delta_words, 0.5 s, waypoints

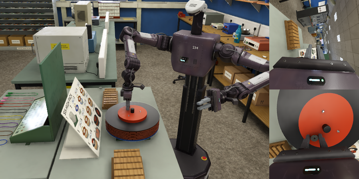R -29 710 1217, 0 100 0, -5 0 -100, 31. L 327 538 942, -85 7 -52, -19 -96 19, 16. Base. Camera 1680, 1 44 90, 100 -2 0

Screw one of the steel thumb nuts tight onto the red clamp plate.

R up 1 near 1 ccw 61 L right 0 B500500500
